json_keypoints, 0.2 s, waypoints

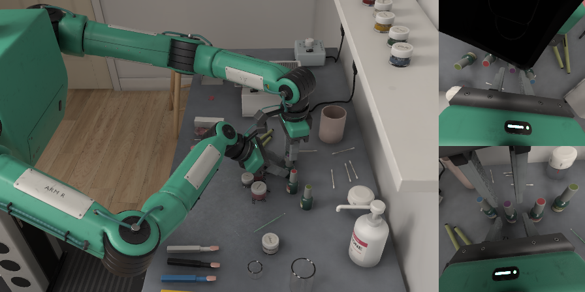R 730 37 44, 76 20 -62, 25 -97 -1, 46. L 756 44 91, -1 2 -100, -25 97 2, 32. Camera 672 -815 842, -9 76 -65, 100 8 -6
{"right": {"points": [638.8, 12.5, 117.9, 721.6, 68.7, 43.9, 738.3, 4.8, 43.5]}, "left": {"points": [756.8, 42.1, 211.3, 749.6, 69.2, 91.8, 762.4, 18.8, 90.9]}}

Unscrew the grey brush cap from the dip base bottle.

{"right": {"points": [650.4, 16.2, 106.0, 733.5, 70.9, 31.8, 749.4, 9.9, 31.4]}, "left": {"points": [757.3, 42.0, 196.2, 750.4, 66.9, 76.6, 762.3, 20.4, 75.8]}}
